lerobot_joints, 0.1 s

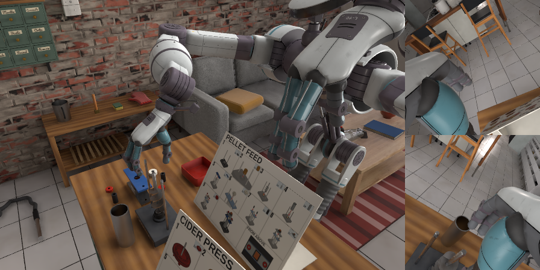R joints 124 27 -98 100 -117 74 -104, 779 42 261, 1 1 -100, 100 5 1, 71, tips 21 12 153, 34 104 155, 9 104 154. L joints 122 67 -53 92 73 -103 28, 678 524 576, 0 0 -100, -98 -19 0, 119, tips 21 14 152, 30 -130 154, 6 -130 154. Torso joints 478. Base. Camera 989 773 793, -40 -76 -51, -87 48 -3
{"right_j1.pos": 124.3, "right_j2.pos": 26.8, "right_j3.pos": -98.2, "right_j4.pos": 100.3, "right_j5.pos": -117.0, "right_j6.pos": 73.5, "right_j7.pos": -103.5, "right_grip.pos": 60, "right_thumb_x.pos": 21.5, "right_thumb_y.pos": 12.4, "right_thumb_z.pos": 153.2, "right_index_x.pos": 34.1, "right_index_y.pos": 104.0, "right_index_z.pos": 154.5, "right_middle_x.pos": 9.2, "right_middle_y.pos": 103.7, "right_middle_z.pos": 154.3, "left_j1.pos": 121.8, "left_j2.pos": 67.0, "left_j3.pos": -53.3, "left_j4.pos": 91.7, "left_j5.pos": 73.3, "left_j6.pos": -102.9, "left_j7.pos": 28.1, "left_grip.pos": 100, "left_thumb_x.pos": 21.5, "left_thumb_y.pos": 13.7, "left_thumb_z.pos": 151.9, "left_index_x.pos": 29.9, "left_index_y.pos": -129.6, "left_index_z.pos": 153.6, "left_middle_x.pos": 5.8, "left_middle_y.pos": -130.1, "left_middle_z.pos": 154.5, "t1.pos": 478.0, "forward.pos": 0.0, "left.pos": 0.0, "turn_left.pos": 0.0}

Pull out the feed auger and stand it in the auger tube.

{"right_j1.pos": 124.2, "right_j2.pos": 26.8, "right_j3.pos": -98.2, "right_j4.pos": 100.7, "right_j5.pos": -116.9, "right_j6.pos": 73.8, "right_j7.pos": -103.3, "right_grip.pos": 60, "right_thumb_x.pos": 21.6, "right_thumb_y.pos": 12.5, "right_thumb_z.pos": 153.2, "right_index_x.pos": 34.0, "right_index_y.pos": 104.1, "right_index_z.pos": 154.6, "right_middle_x.pos": 9.2, "right_middle_y.pos": 104.1, "right_middle_z.pos": 154.3, "left_j1.pos": 121.8, "left_j2.pos": 67.0, "left_j3.pos": -53.3, "left_j4.pos": 91.8, "left_j5.pos": 73.2, "left_j6.pos": -102.9, "left_j7.pos": 28.1, "left_grip.pos": 100, "left_thumb_x.pos": 21.5, "left_thumb_y.pos": 13.7, "left_thumb_z.pos": 151.9, "left_index_x.pos": 29.9, "left_index_y.pos": -129.6, "left_index_z.pos": 153.6, "left_middle_x.pos": 5.8, "left_middle_y.pos": -130.1, "left_middle_z.pos": 154.5, "t1.pos": 478.1, "forward.pos": 0.0, "left.pos": 0.0, "turn_left.pos": 0.0}
